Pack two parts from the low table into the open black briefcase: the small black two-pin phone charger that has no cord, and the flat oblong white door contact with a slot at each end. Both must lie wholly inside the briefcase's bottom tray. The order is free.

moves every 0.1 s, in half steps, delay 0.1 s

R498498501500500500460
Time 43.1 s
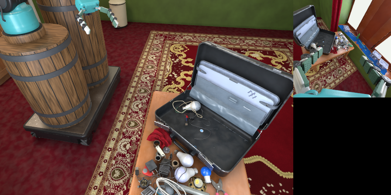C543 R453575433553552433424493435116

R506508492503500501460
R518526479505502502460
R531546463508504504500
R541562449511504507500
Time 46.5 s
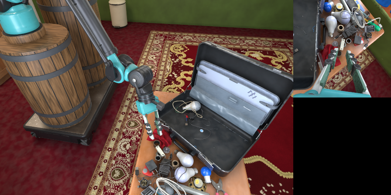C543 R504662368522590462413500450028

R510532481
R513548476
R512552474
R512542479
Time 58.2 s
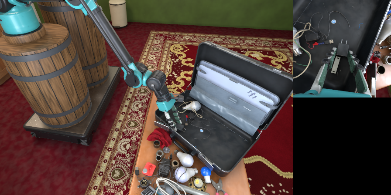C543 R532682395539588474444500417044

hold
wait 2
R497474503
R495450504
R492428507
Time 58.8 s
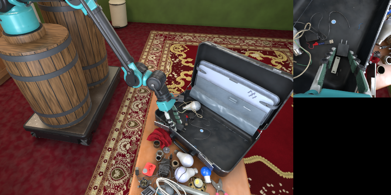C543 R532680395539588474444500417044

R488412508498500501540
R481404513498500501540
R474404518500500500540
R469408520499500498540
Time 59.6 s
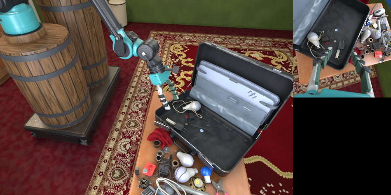C543 R523645401540588473444500417073

R496488501
hold
hold
hold
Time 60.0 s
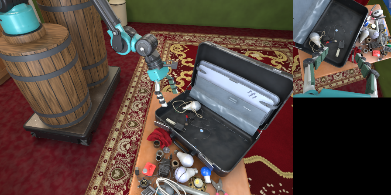C543 R522642402540588473444500417090

hold
hold
hold
hold
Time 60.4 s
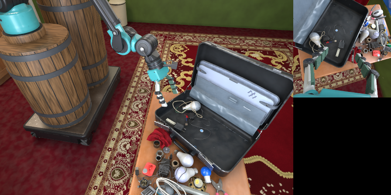C543 R522642402540588473444500417090

hold
hold
hold
hold
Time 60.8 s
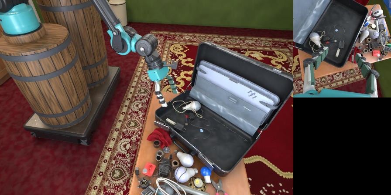C543 R522642402540588473444500417090

done
